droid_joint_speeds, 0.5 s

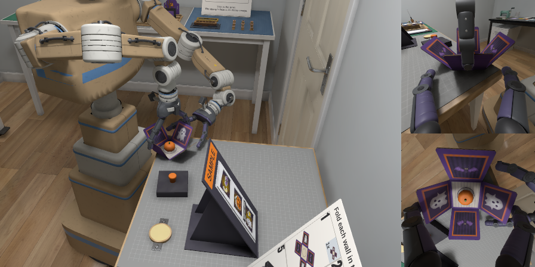R joints 110 15 -115 101 -67 13 104, 386 -151 59, 0 0 -100, 32 95 0, 126, tips 0 -90 136, 0 88 138. L joints 67 -7 -95 20 -43 66 114, 408 -89 21, -30 -92 -26, -95 31 0, 126, tips 0 75 146, 0 -74 147. Torso joints 444. Base. Camera 818 -936 727, -30 74 -59, 92 39 1

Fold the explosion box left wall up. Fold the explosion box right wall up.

[0.01, 0.00, 0.00, 0.01, 0.00, 0.00, 0.00, 0.00, 0.000, 0.004, 0.003, 0.000, -0.008, 0.004, -0.03, -0.06, 0.04, 0.05, 0.08, -0.13, 0.09, 0.00, 0.000, 0.000, 0.000, 0.000, 0.000, 0.000, -0.001, 0.000, 0.000, 0.000]
